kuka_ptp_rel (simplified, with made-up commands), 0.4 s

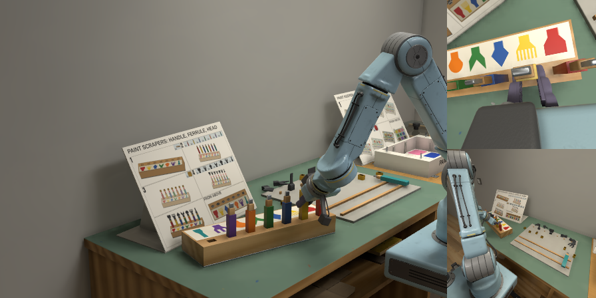R joints -60 28 -3 128 -94 49 132, 401 291 955, 68 -20 -70, -28 -96 0, 21. Torso joints 519. Base. Camera -519 1579 1526, 66 -70 -26, -73 -69 0

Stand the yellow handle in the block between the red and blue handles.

PTP_REL {A1 -0.10, A2 3.18, A3 -0.16, A4 0.57, A5 -3.77, A6 -0.75, A7 5.74}
GRIP(0.0)
